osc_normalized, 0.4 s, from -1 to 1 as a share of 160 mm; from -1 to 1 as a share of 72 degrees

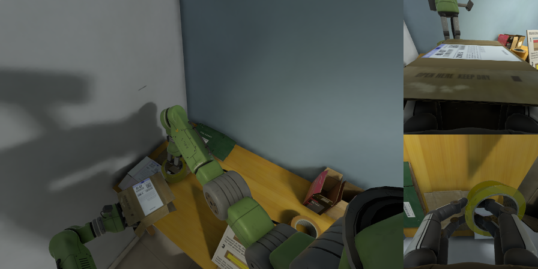R 588 -47 160, -2 0 -100, -65 76 1, 11, tips 19 -12 145, 18 15 146, -18 13 146, -18 -13 145. L 444 112 146, 34 -93 -16, -94 -35 0, 106, tips 18 62 149, 18 -59 152, -18 -60 152, -18 62 151. Base. Camera 113 -20 832, 66 -17 -73, -25 -97 0

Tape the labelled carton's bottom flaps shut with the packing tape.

[0.217, 0.308, 0.009, 0.000, -0.003, 0.146, 1.00, 0.000, 0.000, 0.000, 0.000, 0.000, 0.000, 0.000, 0.000, 0.000, 0.000, 0.000, 0.000, -0.003, 0.005, 0.001, 0.000, 0.000, 0.000, -1.00, 0.000, 0.000, 0.000, 0.000, 0.000, 0.000, 0.000, 0.000, 0.000, 0.000, 0.000, 0.000, 0.000, 0.000, 0.000]
